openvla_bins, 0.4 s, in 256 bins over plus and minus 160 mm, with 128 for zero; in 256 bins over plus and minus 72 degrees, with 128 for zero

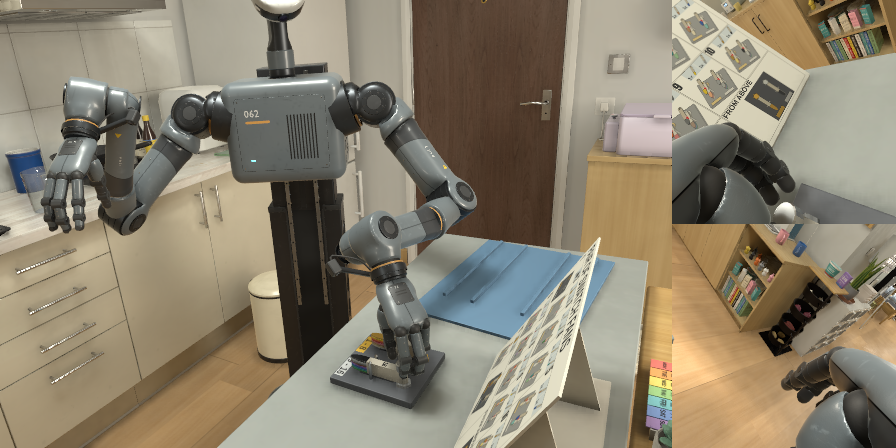R -450 -21 949, 8 93 35, -9 35 -93, 96, tips 17 -13 122, 29 106 123, 6 107 125, -18 107 121. L 110 234 889, 8 94 34, -37 -29 88, 40, tips 17 -18 124, 26 -75 124, 6 -75 125, -13 -40 67. Base. Camera 596, -7 -94 -34

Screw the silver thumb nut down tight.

128 128 128 128 128 128 255 128 128 128 128 128 128 128 128 128 128 128 128 128 127 128 129 140 132 106 128 128 128 128 128 128 128 128 128 128 128 128 128 128 128
